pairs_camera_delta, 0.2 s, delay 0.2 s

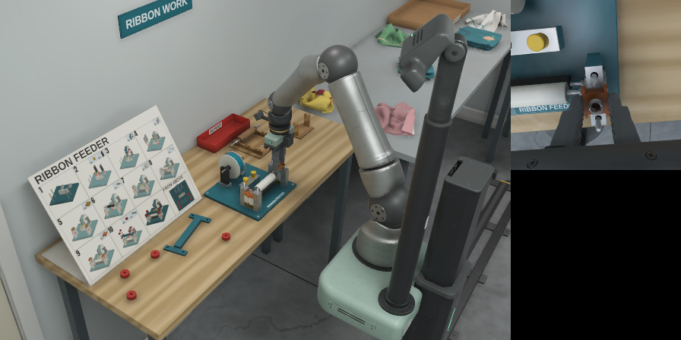R 78 -28 1887, 0 81 58, 57 -48 67, 25. Base. Camera 1174, 1 -81 -58

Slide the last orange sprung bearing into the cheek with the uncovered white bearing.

position x=+0 y=+16 z=+11 rotation rx=+0.0 ry=+0.0 rz=+0.1 grip=-6 | base forward=+0 left=+0 turn_left=+0.0
